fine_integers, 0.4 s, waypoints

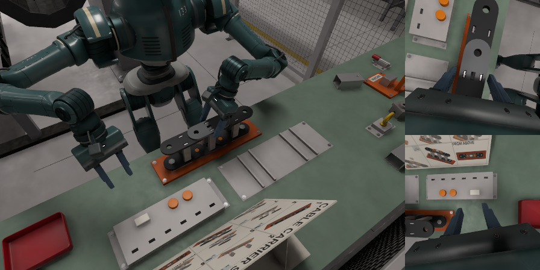R 469 -326 189, 38 9 -92, 21 -98 -1, 43. L 395 -3 125, 0 -38 -92, -100 0 0, 72. Base. Camera 861 -312 746, -55 33 -77, 52 85 -1
46882,-32556,18863,-30154,-3129,-6127,4337,39541,-331,12527,20034,-20074,3992,7159,0,0,0

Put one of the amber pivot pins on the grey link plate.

48699,-26911,15110,-30287,-2516,-6154,4337,40222,2940,18753,20400,-19765,4082,7159,-21,-14,0
